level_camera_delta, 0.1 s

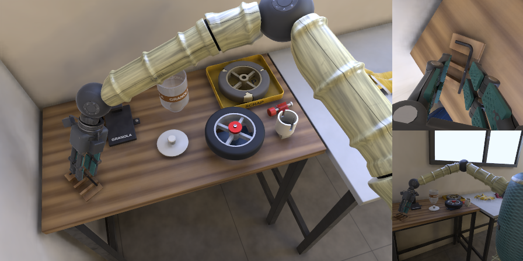R -365 753 397, -36 86 -36, 61 51 61, 32. Camera 1612, -5 82 56, 100 6 0

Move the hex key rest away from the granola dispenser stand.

R500500499500500500492
